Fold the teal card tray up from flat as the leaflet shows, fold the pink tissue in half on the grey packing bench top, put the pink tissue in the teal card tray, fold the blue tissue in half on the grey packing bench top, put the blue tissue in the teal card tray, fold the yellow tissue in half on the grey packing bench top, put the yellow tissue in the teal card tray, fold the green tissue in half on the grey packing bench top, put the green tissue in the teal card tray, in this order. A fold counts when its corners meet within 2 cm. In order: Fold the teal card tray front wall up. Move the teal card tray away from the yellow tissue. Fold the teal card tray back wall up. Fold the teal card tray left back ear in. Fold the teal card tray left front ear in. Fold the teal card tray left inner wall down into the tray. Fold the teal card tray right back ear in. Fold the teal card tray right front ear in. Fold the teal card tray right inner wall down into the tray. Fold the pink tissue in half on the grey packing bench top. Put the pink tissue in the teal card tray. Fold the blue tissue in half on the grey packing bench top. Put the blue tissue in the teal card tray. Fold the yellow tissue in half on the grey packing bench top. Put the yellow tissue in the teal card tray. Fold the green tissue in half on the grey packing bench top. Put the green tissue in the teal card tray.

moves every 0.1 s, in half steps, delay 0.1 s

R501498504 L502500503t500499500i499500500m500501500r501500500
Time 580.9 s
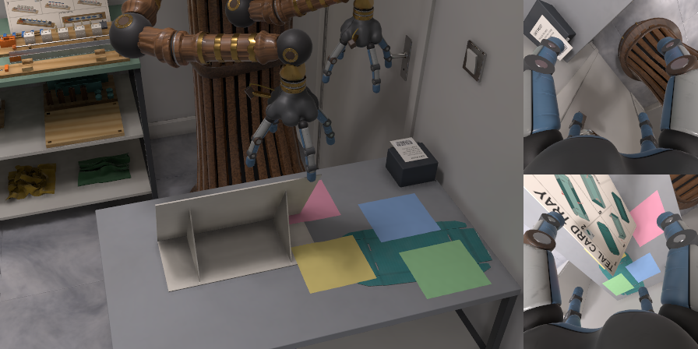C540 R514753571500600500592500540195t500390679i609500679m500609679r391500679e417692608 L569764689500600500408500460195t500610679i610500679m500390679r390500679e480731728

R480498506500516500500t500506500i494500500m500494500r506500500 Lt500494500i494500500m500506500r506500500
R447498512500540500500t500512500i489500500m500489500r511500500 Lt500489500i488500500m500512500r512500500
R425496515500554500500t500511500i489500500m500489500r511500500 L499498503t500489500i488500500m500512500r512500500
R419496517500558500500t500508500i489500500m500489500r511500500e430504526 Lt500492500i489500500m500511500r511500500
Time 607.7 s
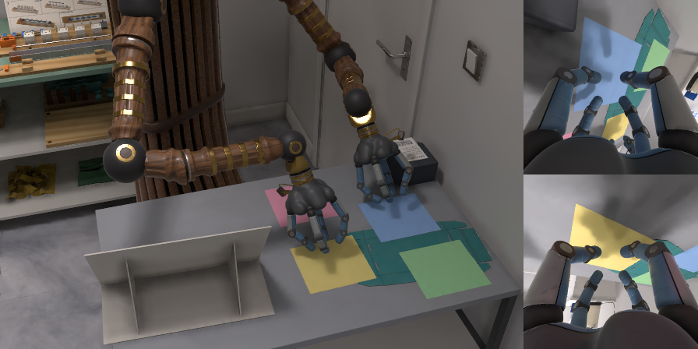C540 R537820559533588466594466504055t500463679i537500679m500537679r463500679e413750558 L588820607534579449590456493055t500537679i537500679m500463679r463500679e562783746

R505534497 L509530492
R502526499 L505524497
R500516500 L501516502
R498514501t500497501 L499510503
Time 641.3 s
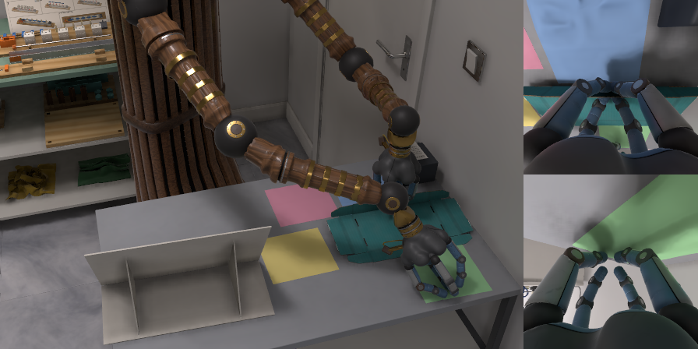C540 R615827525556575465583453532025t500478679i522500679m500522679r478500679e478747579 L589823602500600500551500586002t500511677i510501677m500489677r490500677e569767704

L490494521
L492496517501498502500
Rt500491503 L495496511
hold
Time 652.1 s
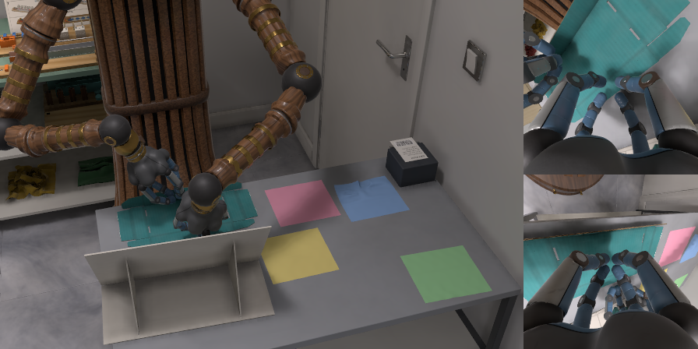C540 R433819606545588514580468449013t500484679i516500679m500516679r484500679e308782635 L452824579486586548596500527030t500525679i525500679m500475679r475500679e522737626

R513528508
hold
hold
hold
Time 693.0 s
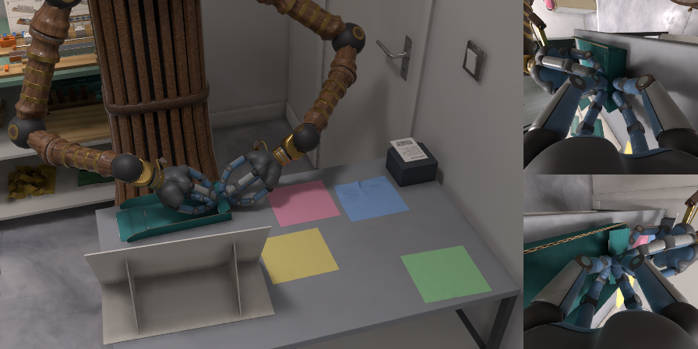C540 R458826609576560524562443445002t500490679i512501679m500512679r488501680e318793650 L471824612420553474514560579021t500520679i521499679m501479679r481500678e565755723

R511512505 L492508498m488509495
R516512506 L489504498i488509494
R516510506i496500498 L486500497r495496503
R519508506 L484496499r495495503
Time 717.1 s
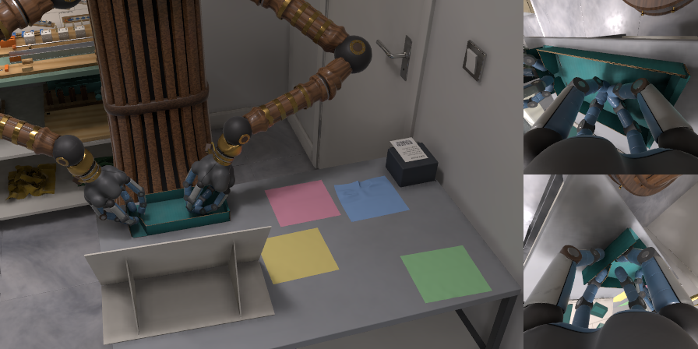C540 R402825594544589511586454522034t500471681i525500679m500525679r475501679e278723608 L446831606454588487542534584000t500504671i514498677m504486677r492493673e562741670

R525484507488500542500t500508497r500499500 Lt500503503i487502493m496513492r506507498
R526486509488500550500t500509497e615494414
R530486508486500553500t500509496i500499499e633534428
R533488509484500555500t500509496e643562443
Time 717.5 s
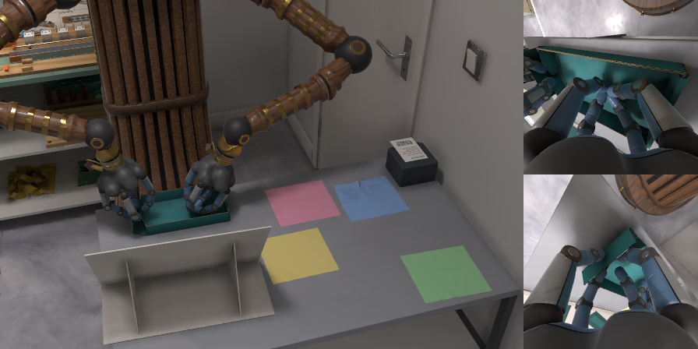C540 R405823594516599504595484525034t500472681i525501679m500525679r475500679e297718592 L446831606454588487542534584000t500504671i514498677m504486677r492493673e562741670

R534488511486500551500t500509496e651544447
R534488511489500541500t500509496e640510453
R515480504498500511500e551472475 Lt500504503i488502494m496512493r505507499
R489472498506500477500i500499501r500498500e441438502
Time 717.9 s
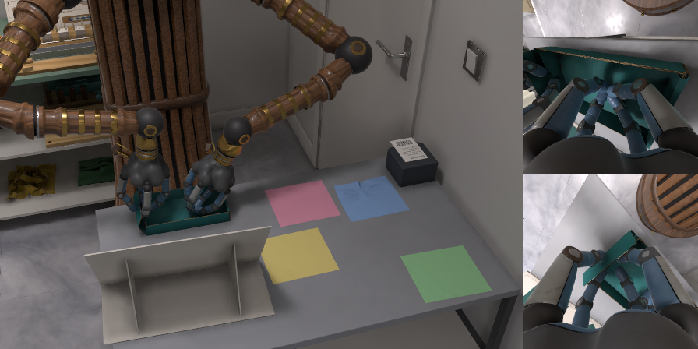C540 R411820596480598495595520524030t500475679i524500678m500525679r475500679e326726580 L446831606453588487542534584000t500504671i514498677m504486677r492493673e562741670

R469470494511500459500t500505497e373444531
R463472492511500456500t500503498i500499501
R460478491512500458500t500501499
R459482489512500458500
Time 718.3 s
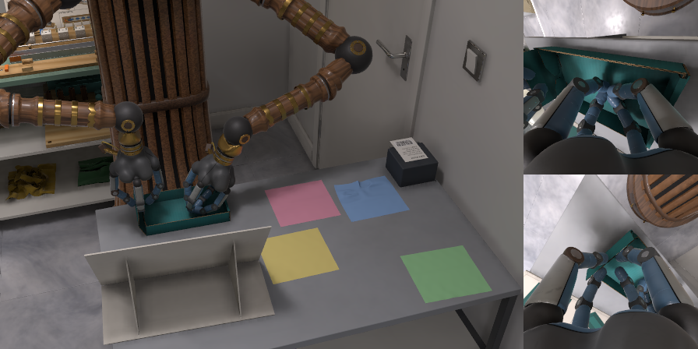C540 R407814595503600501597497525025t500480677i525500679m500525679r475500679e306717586 L446831606453588487542535584000t500504671i514498677m504486677r492493673e562741670

R459484489511500459500t500497502r500501500
R453490488511500456500t500495503
R447498486513500455500
R440502483511500456500t500499501i498501500m500499500r501500500
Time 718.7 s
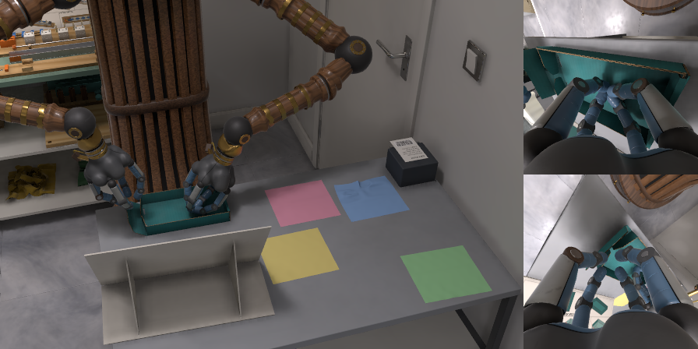C540 R399811593533594509591465524027t500478678i525499679m500525679r475500679e277720608 L446831606453588487542535584000t500504671i514498677m504486677r492493673e562741670

R447518483522524468500t500502500i497501499m500498499r503500499e441536601
R458546488544558487500t500507497i488500495m500488495r511500495e472542568
R474566494560578500500t500502500i497500500m500497500r503500500
R489572495563582503500t500504498i493500497m500494497r506500497
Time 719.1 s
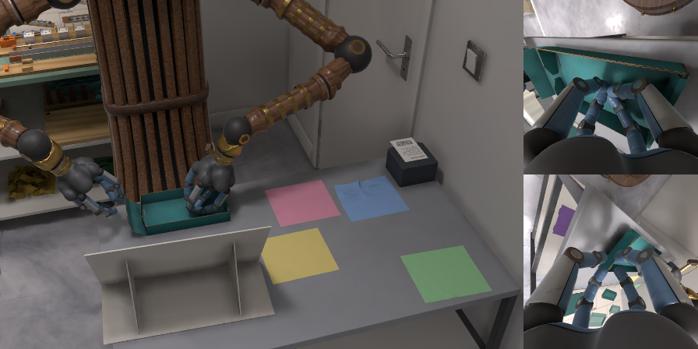C540 R389815590556581515582443497022t500479678i521500678m500521678r479500678e264727629 L446831606454588487542535584000t500504671i514498677m504486677r492493673e562741670

R498554501547560502500t500513493i483500490m500483490r517500490
R499524503521526502500t500501499i497500499m500498499r502500499
R500504500504506502500t500505497i491500495m500491495r508500496
Rt500498501i501500501m500501501r498500502
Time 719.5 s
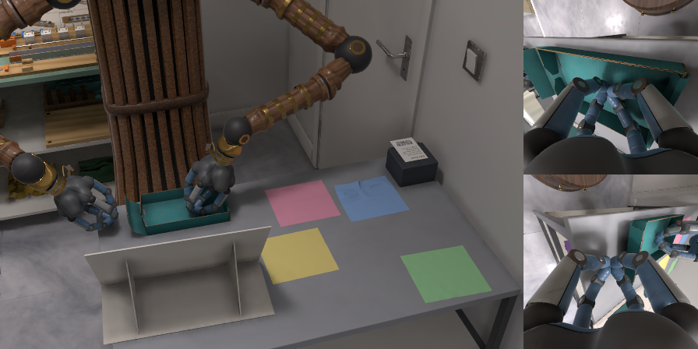C540 R388826590563576517570455445006t500486675i511500674m500512674r489500673e265737635 L446831606454588487542535584000t500504671i514498677m504486677r492493673e562741670

Rt500496502i504500502m500504502r495500503
R511498502m500505503
R526496506t500500501i499501500m500499500r501501500e509498482
R536492509501500497500t500507496i490501494m500490494r510501494e510504483
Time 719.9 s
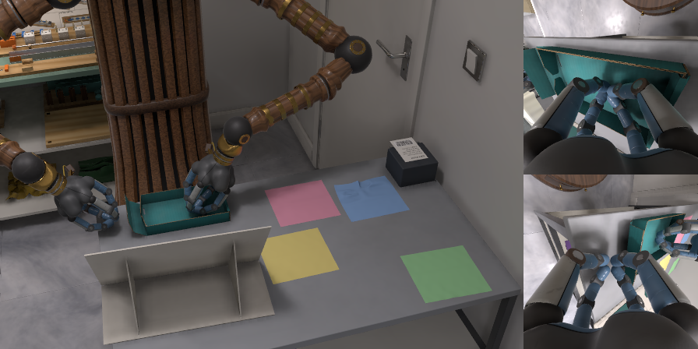C540 R388826590562577516570455445013t500482677i514499676m500515676r484499676e265736635 L446831606454588487542535584000t500504671i514498677m504486677r492493673e562741670

R538488510502500492500t500511494i485500491m500485491r515500491e509516496
R537486511505500482500t500495503i508500504m500507504r493500504
R534488511506500474500
R531492510508500470500i509501505
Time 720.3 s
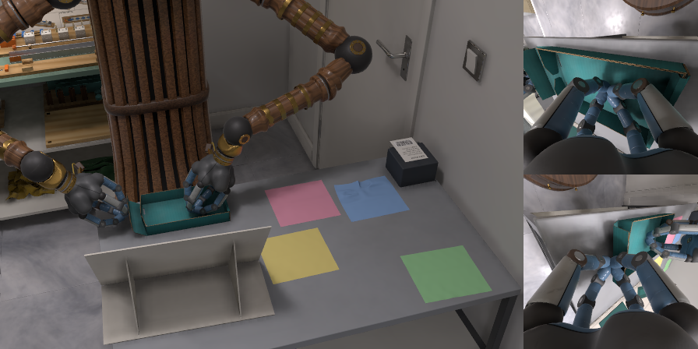C540 R396823592567572518567451444007t500486675i511499674m500512674r489499674e267740634 L446831606454588487542535584000t500504671i514498677m504486677r492493673e562741670

R533492509507500468500m500505503
R533494509506500477500i503500502m500504502 Lr505507498
R533498509502500489500i503500501m500502501
R523506506m500502501e512510492
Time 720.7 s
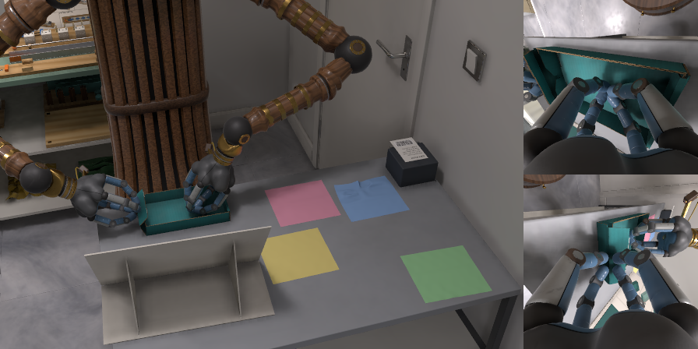C540 R403821594580557520556442441019t500480679i518500678m500519679r481500678e270753643 L446831606454588487542535584000t500504671i514498677m504486677r492493673e562741670

R512516504i501500500m501500500e509506492 Lm496513492
R503520501i499500500m500499500r497499502 Lt500503503i487502493r506507498
R498518501 Lm496514492
R498516501m498498499r497500502 Li486502493
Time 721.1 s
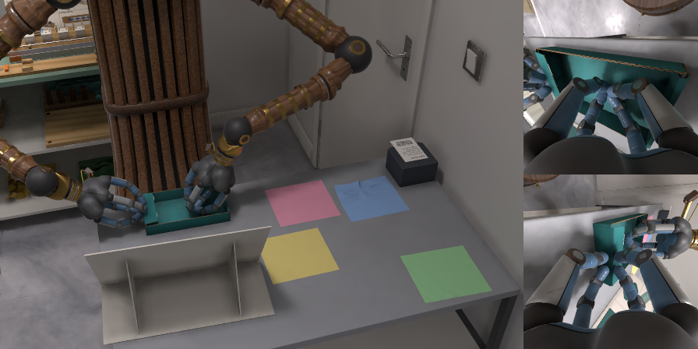C540 R407823595581554521555440441022t500480679i522501680m501521680r482500678e272755643 L446831606453588487542535584000t500504671i514498677m504486677r492493672e562741670

R497516499m498497498
R497514499i496496498m497496498
Rm495494497r500500499
Ri493494497m494493497r501500499 Li488502493m496513493r505507498
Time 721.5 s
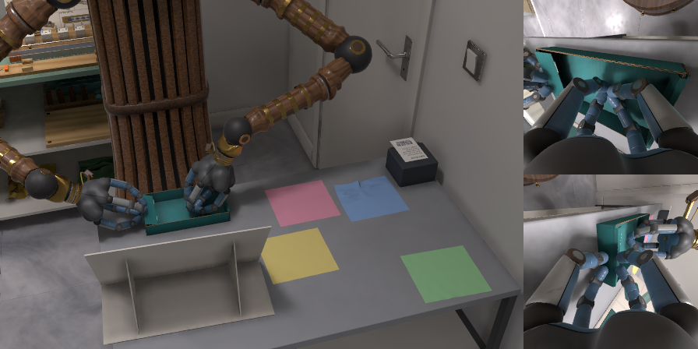C540 R406825595582554521554440441025t500480679i524504680m504524680r479500680e273756644 L446831606453588487542535584000t500504671i514498677m504486677r491493673e562741670

Ri492493497m493492497
Ri492492497m493491497
Ri491492496m492491496
Ri491491496m492491496
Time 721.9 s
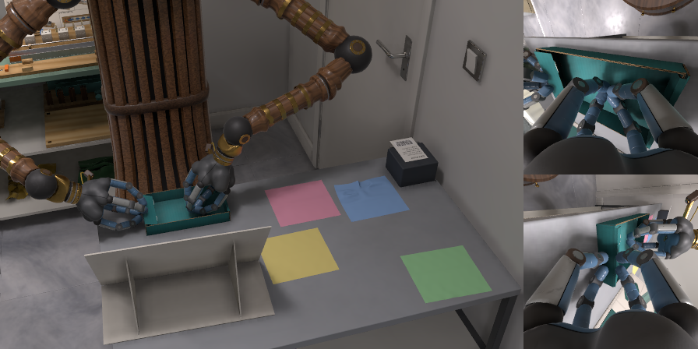C540 R406825595582553521554440441024t500480679i523504680m503524680r480500679e273756644 L446831606453588487542535584000t500504671i514498677m504486677r491493672e562741670

Ri490491496m492490496
Rm492490496
hold
Ri491492496m492491496r501501500
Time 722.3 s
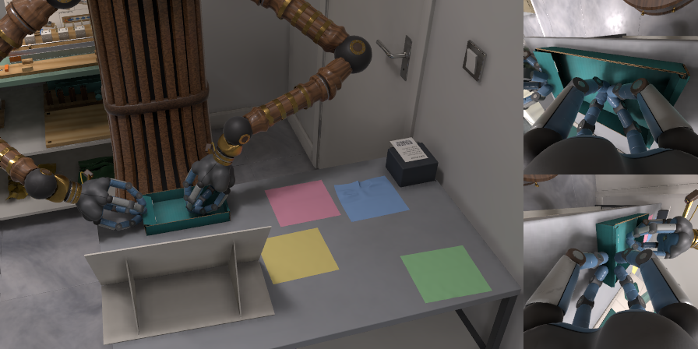C540 R406824594582553521554440441022t500480679i522502679m502521679r480499679e273756644 L446831606454588487542535584000t500504671i514498677m504486677r491493672e562741670

Ri491492496m492491496r501502500
Ri491492496
Ri491492496m492491496
Ri491492496
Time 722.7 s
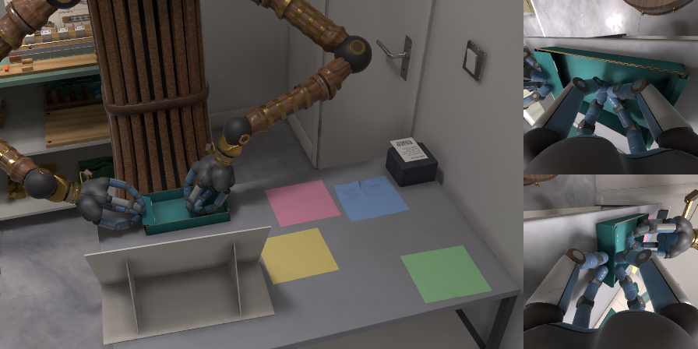C540 R406824594582553521554440441021t500480679i521500679m501520679r479499679e273756644 L446831606454588487542535584000t500504671i514498677m504486677r491493672e562741670

Ri491492496r502503499
hold
R504516502r502504499
L500522500
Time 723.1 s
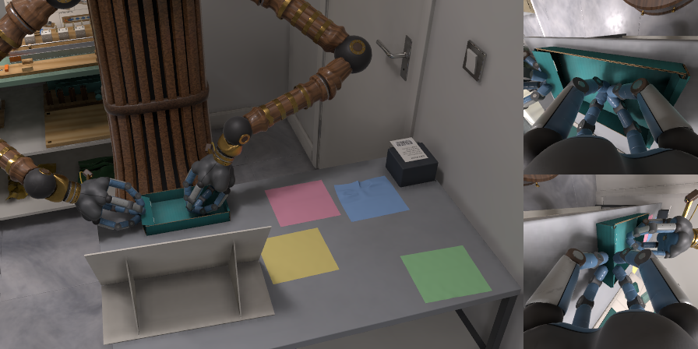C540 R406824594582553521554440441020t500480679i520500678m500520678r479498679e272756644 L446831606454588487542535584000t500504671i514498677m504486677r491493672e562741670

Ri491493497r503504499 L500502500
R504518502 L485478496498502508500t500498500i479502488m496521487r513507493
Rm492492497r503505499 L449454486493502532500t500490493i469501478m497531477r525506483
L423446480490500548500t500509506i503499502m497497502r493504505
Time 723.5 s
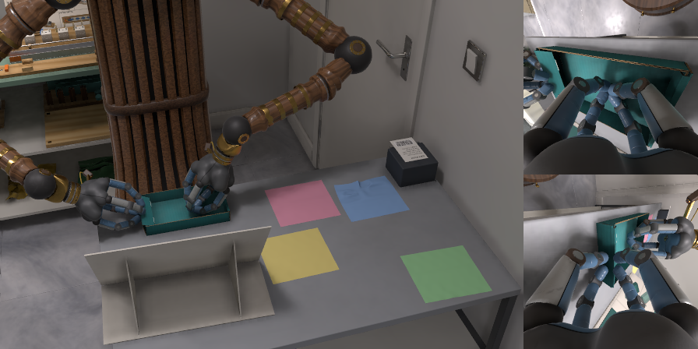C540 R406824594582553521554440441020t500480679i521500679m501519678r480499679e272756644 L445829605452587487542535584000t500506673i513501677m503489677r490496674e562741670

L418460479485500556500t500505506i499499502m497500503r497504505
Rr502506499 L434478482486500546500e481556535
L467492491493498525500t500498502i495499500m499503501r503502501
Ri490493495 Lt500496500i493499499m499506499r506501499
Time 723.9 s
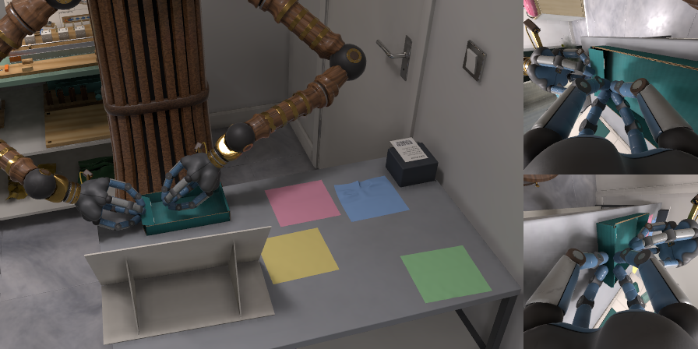C540 R406824594582553521554440441020t500480679i520500679m501520679r480499679e272756644 L428820601425564481526555580004t500511678i514501680m501488679r486499679e559752678

Rm491492497 Lt500495500i492499499r507501499
R501498502500500500500r503506499 L501500502t500496499i493500497
Rm491493497 Lt500486492i479500487m500520488r520500488
Ri492495496m493494497r503506498 Lt500476485i465500475m500534476r534500476
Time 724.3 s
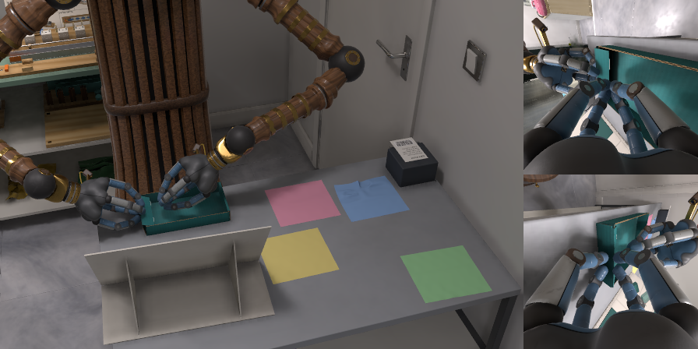C540 R406824594582553521554440441020t500480679i520500679m500519679r479499679e272756644 L427820600423561480524556579001t500510680i513500682m500489681r487500681e559753679

Rt500501500m494495497 Lt500471479i458500467m500541467r541501467
Ri494497497m495495497r504504498 Lt500473480i459499467m500540468r540500468
Lt500474481i461499469m500538469r538500469
R501514504499500503500t500501499i495497497m496496497 L483502497t500481486i469499477m499531477r530500477
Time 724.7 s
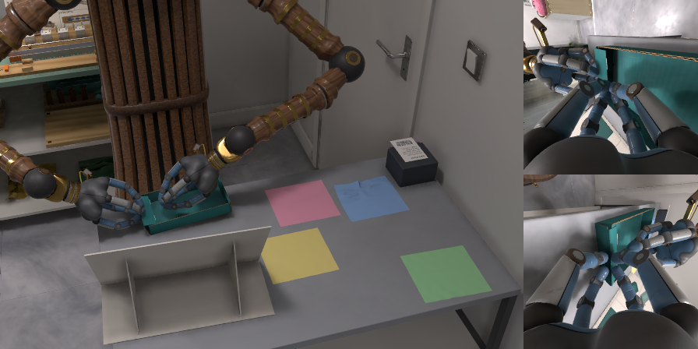C540 R406823594582553521554440441019t500480679i517498678m498518679r479502679e272756644 L427819600423561480524556579000t500507679i511500680m501492680r490499680e559753679

R502526506499500506500i495498497r504503498 L457504491t500487490i477499484m499522484r522500485
R502528506t500501500i495497497m496495497r504501498 L454512490t500493495i486498492m498513492r513500492
Rr501498499 L475522495t500498498i495498497m498505497r505500497
R502522503t500500501i493492497m493490496r498496501 L491528497498500501500m498505497r505500497
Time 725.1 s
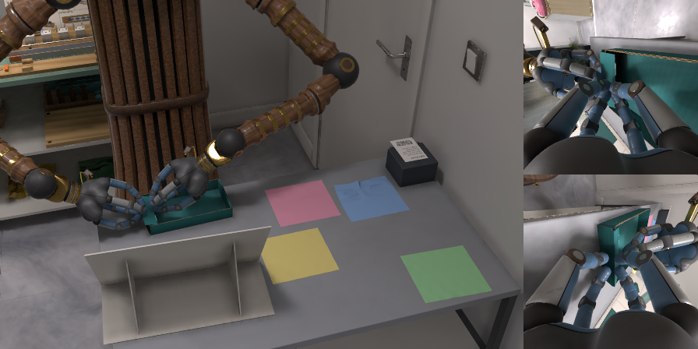C540 R406825595582553521554440441023t500481679i521503679m501524680r483504677e272756644 L419821598423561480524556579000t500509678i512500680m500491679r488499680e555756675

R505520504 L493532500i494499496r504501497
R505520504i492491497m492489495 L490532500t500498498m498506496r502501499
Ri492490497m492488495 Lt500493496i485500492m497516491r509503496
Ri492489497 Lt500482489i470501480m496532479r521504486
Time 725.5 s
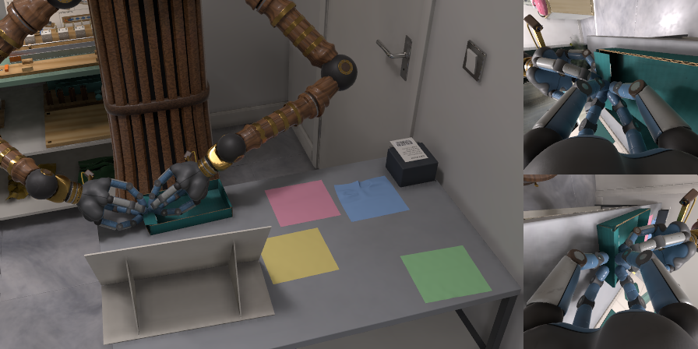C540 R407825595582553521554440441023t500481679i520503679m502523680r481500678e273757645 L420824598422559479523557579003t500509678i514499680m503486681r493496676e553758675

Rm491487494 Lt500474482i458501468m496544466r533504475
Rt500500499i492488497 Lt500477484i461501471m496540470
Rm491487494 L491512501t500479486i463501473m496538472r529504479
Ri492487497m490486494 L496498501t500492494i480501487m496521486r513504492
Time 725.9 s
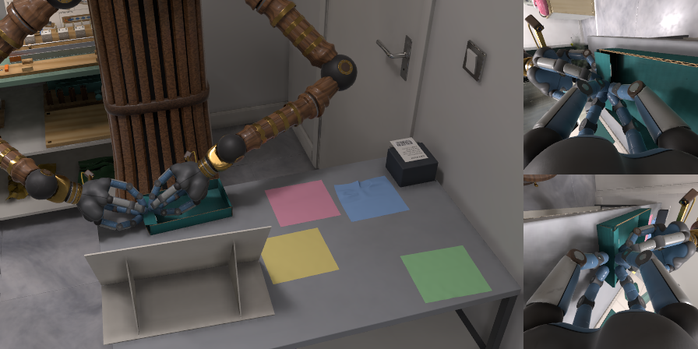C540 R407825595582553521554440441022t500481679i520503679m502523680r481500678e273757645 L419824598422559479522557579000t500506677i512499680m504488680r494495675e553758675

L502488503501502494500t500507500i500501497m497501496r494503501
Ri491486496m489485493 L513480505502500492500t500511501i506501499m497494498r489504503
L538482513505500482500i506500500m498494499r490503503e525458487
Ri491485496 L562488520508500470500e532438480
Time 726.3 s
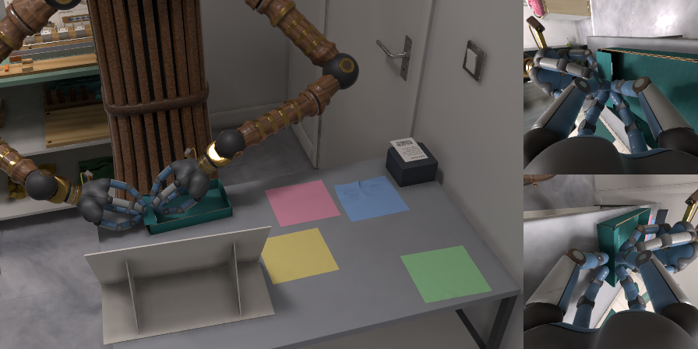C540 R406825594582553521553440441022t500481678i521503679m502522680r481500678e273757645 L421822599425563481526555580010t500515678i515500678m501485678r486499677e554756675

Rm488484492 L567496520509498464500t500501501i502500501m500498501e526440475
Ri491485496m488484492 L553500517511496466500
Rt500500501i491485496m488484492 L540506519510492469500t500499500i499500500m500501500r501500500
Ri491484495m487484491 L532512522509490467500r501500500
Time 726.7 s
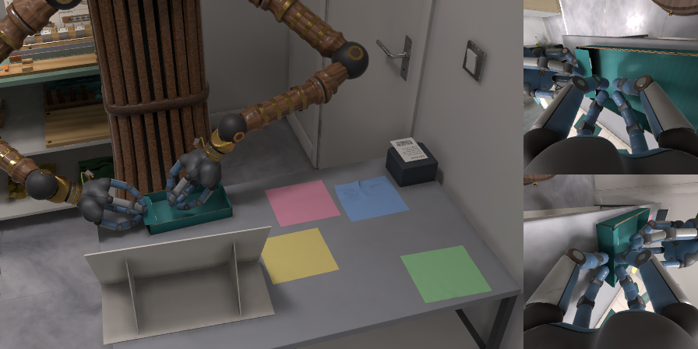C540 R407825595582553521553440441021t500480678i520502679m502521680r481500678e273757645 L435821603443581484535542584016t500518679i518500679m501482679r482500679e560745671

L521512517507494475500m499501500
Rt500499500 L510506508504498488500
Ri491484495m487483491 Lt500499500i499500500m499501500r501500500
Ri491483495
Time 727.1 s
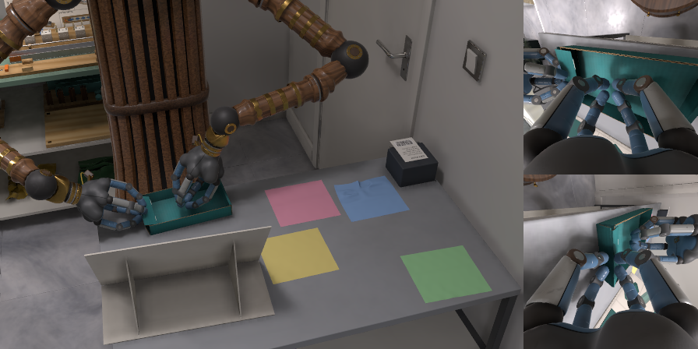C540 R406825594582553521554440441021t500480679i520502679m502521680r481500678e273757644 L439824605456588485537533587015t500517679i517500679m500483679r483500679e559742667

Rm486483490
Ri491483494
hold
L499498503
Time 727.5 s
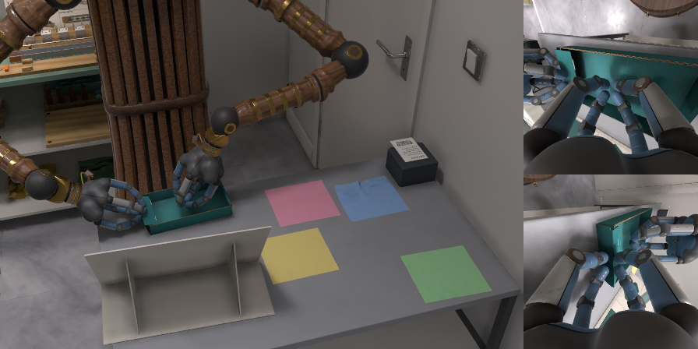C540 R407824594582553521554440441021t500480679i520501679m501521679r481500678e273757644 L439824605456588485537533587013t500516679i516500679m500484679r484500679e559742666

Rt500501500i490483495m485483490r499500501
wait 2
Ri490482495
Rm484483490 L499514498
Rm484483489 L495536496
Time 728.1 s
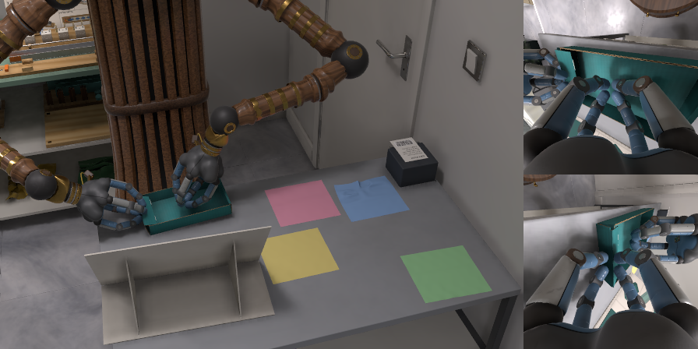C540 R406824594582553521554440441021t500480679i520501679m501520679r480500679e273757644 L439823606456589485537533587013t500516679i516500679m500484679r484500679e559742666

Ri490482494 L493544497
Rt500502500 L497538499
L500532500
R499522506499500506500i490481494m483482489 Lt500508505r495504503
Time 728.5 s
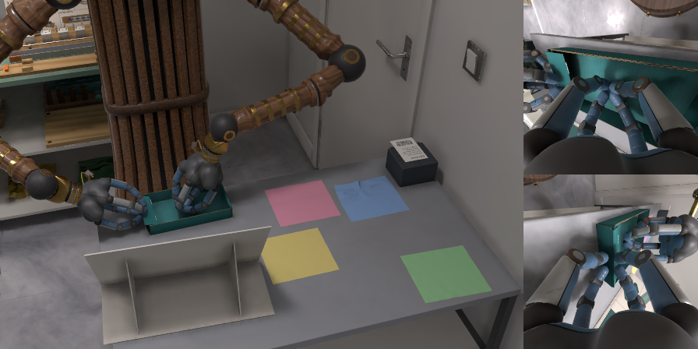C540 R407824594582553521554440441021t500480679i520501679m501521679r480500679e273757644 L438829605456588485537533587006t500510675i516500679m500484679r488497676e557746667

Ri490481493 Lt500511507r493505505
Rt500501499i489480493m483481488 L499522496t500513508r491506505
Lt500515509r490507506
Ri489480493 Lt500517510r489508507
Ri489480493m483480488 Lt500519510r488509507
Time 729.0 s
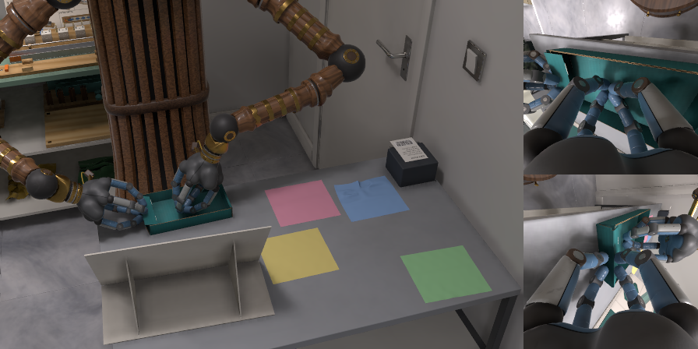C540 R407824595582553521554439442021t500480679i520501679m501521679r480500679e273757644 L438830605455588485537533587006t500508674i516500679m500483679r489496676e557746667

Lt500520510r487509507
Ri489479493m482480488 Lt500521511r485510507
R497518502502496506500m482480487r501500499 Lt500523511r484510507
R494512499500488507500 Lt500524511r483510507
R492506498499488506500i489479492m482480487 L499526498t500525511r483510508
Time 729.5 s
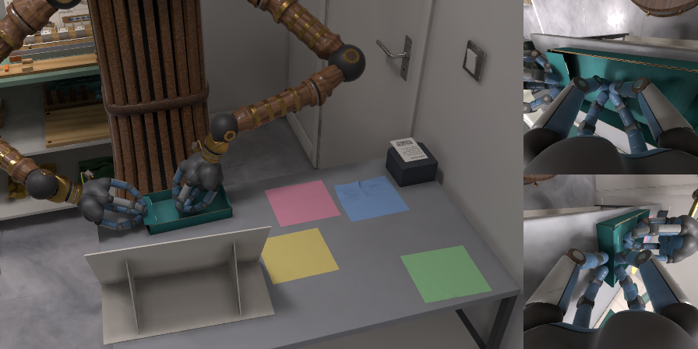C540 R407824594582553522555440442021t500480679i520501679m501520679r480499679e273757643 L438829605455588485537533587007t500510675i516500679m500483679r489498677e557746667

R490500500i489480492r502502499 L500524500t500526512r482510508
R494500502501498504500 Lt500527512r481510508
R506502505i489485492r504504498e501488484 L500524500t500528511r480510508
R510508508i489485492m488483489r505505498 L499524503t500528511r480509508
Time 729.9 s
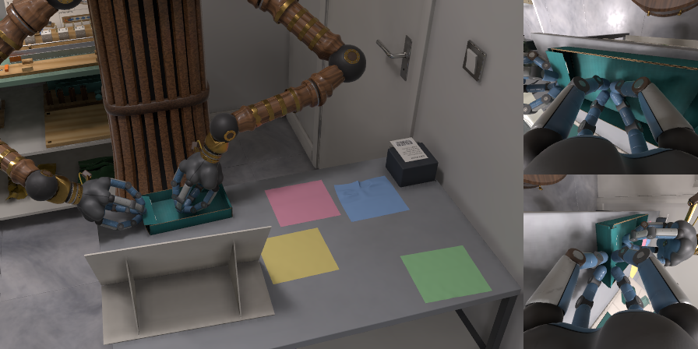C540 R407823594580554526559440445019t500478680i520494679m496517678r477497680e274756640 L438829605455588485537534587009t500512677i516500679m500484679r488500677e558746667

R507516507t500505498i489486493m489485490r506506498 Lt500528511r479508508
R505522507i490487493m489485491
R503526505i490488493m490486491r507507497 Lr479506508
R503530505t500506498i489489494m491486492r507507497 Lr478506508
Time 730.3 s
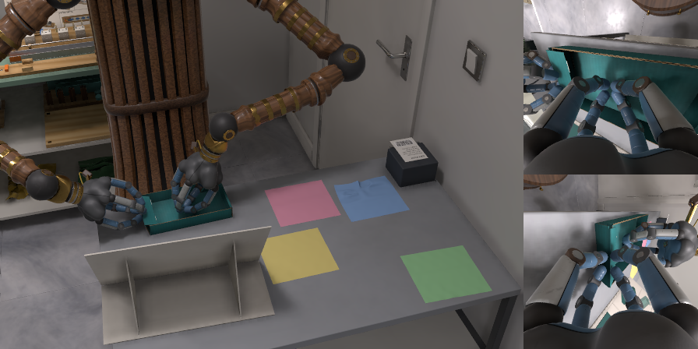C540 R407823594580554526559440445019t500478680i520494678m495517677r477497680e274755639 L438828604456588485537534586010t500513677i516500679m500484679r487502678e557745666

R501532504i489489494m491486492r507508497 Lr477505508
R502532506i488490494m492486492r507508497 Lr477505509
Ri487491494 Lt500528510r477505509
Rt500500499i486491493m490485492 Lr476504509
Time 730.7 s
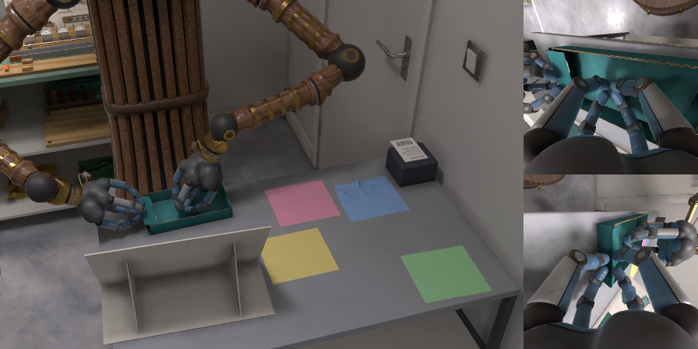C540 R406824594581553526558440445017t500483678i522496679m498519678r480499679e274756640 L438828605456588485537534586010t500513677i516500679m500484679r486502677e557745666

Rt500497501i485491493m490485492 L501526504
R506526505i485491492m490484492 Lt500528511r475503510
Rt500497501i484492492
L501528504r474502510
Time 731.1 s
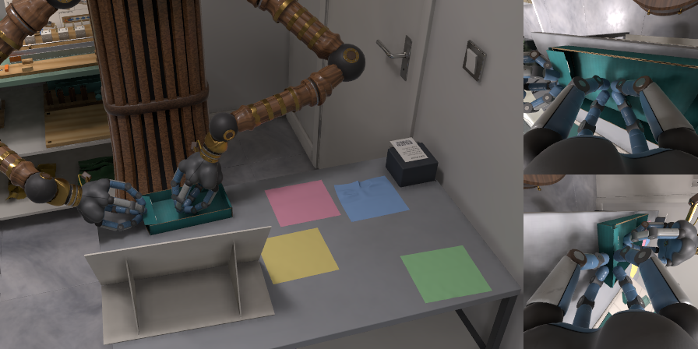C540 R406824594581553526558440445019t500482678i523497680m500520679r481500679e275757640 L438828604456588485537534586011t500514677i516500679m500484679r486502677e557745666

Ri483493491 L501532502
Ri482493491 L501534502r473501511
L501536502
Ri481494490 Lr472500511
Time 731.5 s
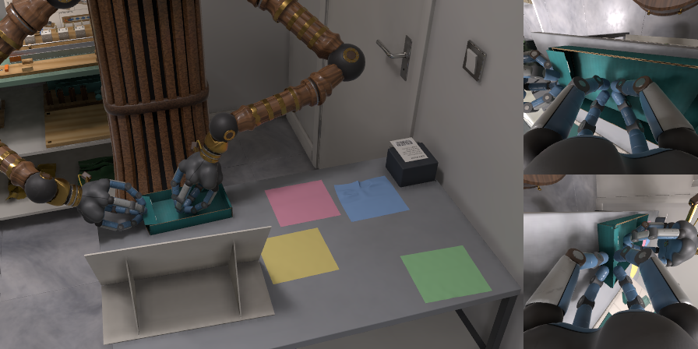C540 R406824594581553526558440445021t500480679i523498680m500521679r481501679e275757640 L438828604456588485537534586011t500514677i516500679m500484679r486502677e557745666

L501538502r471500511
Ri480494490r505504498
Ri480494490m490483491 Lt500529511r470499511
Ri479495489 Lr469499512
Rm490482491
Ri478495489r504503498 Lr468498512
R503522505
R497516502499500506500i478495488 Lr467498512
R496510501i478495488 Lr466497512
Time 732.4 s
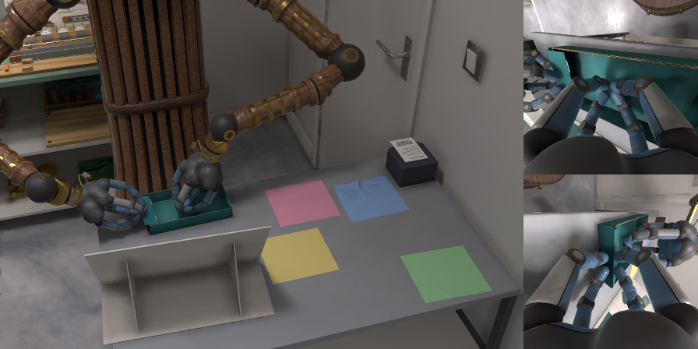C540 R406824594581553526558440445021t500480679i522499680m500521679r480501679e274757641 L438829604456588485537534586010t500513677i516500679m500484679r486502677e557745666

R494502499m491481490r505502498
R494496499i479495488r506502498 Lt500530512
R497494499m493483490 Lr465496513
R504498502i487496491m495485490r509504496
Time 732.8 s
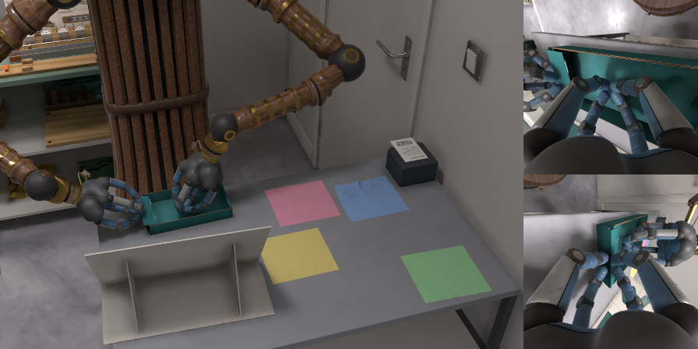C540 R406823595580554526558440445018t500480679i514499677m496517679r477499680e274755641 L438829604455588485537534587010t500513677i516500679m500484679r486502677e557746667

R511502505i491496494m496489492r510505496
R515504507t500502499i494497496m497491494r510506495 Lr464495512
R515508507i497497498m497493496r511507495
R515508507t500503500i499497499m498495497r511507495 Lr463495512
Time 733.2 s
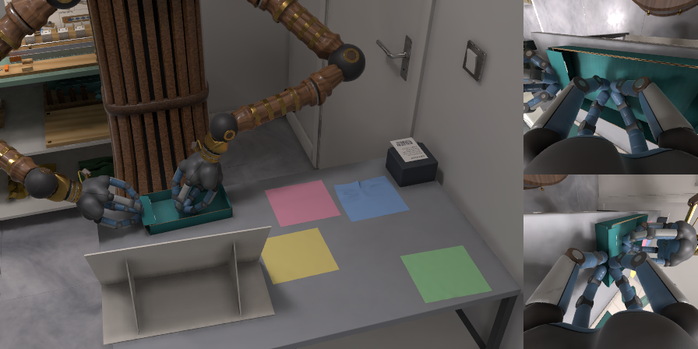C540 R406822595579555526559441445014t500478679i509499674m496512675r477497681e273755640 L438828604456588485537533587010t500513677i516500679m500484679r486501678e557745666

R509508506t500503500i499496499m498496497r511507495
Rt500501500i500496500m497496497r511507495 Lr462495512
Ri501495500m497497498 Lt500531511r461495512
Ri502494501m497497498r510507495
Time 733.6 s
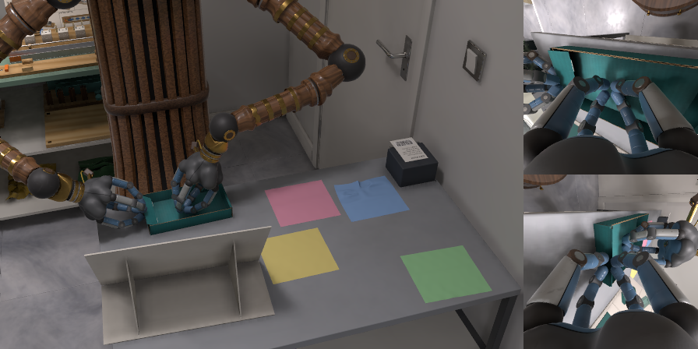C540 R408823595579555525559441445014t500481679i513501675m499514676r480499679e274755639 L438828605456588485537533587010t500513677i516500679m500484679r486501678e557745666

Rt500499500i502494501m496498499 Lr460494512
Ri502494501m496498499
Ri502494501m496498499 Lr459494512
Ri502495501m496499499r506504497
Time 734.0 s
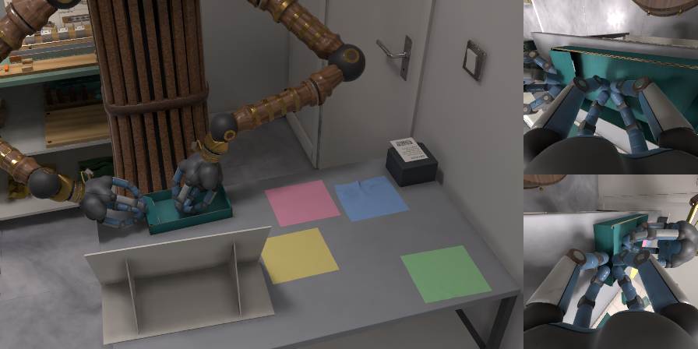C540 R408823595580555525559441445016t500481679i516500677m500516677r483502678e274755639 L438829605456588485537533587010t500513677i516500679m500484679r486500678e557745667

Ri502495501m496499499 Lt500532511r458495512
Ri502496501m496500500r504503498
Rr503502499
Rm496500500 Lr458496513
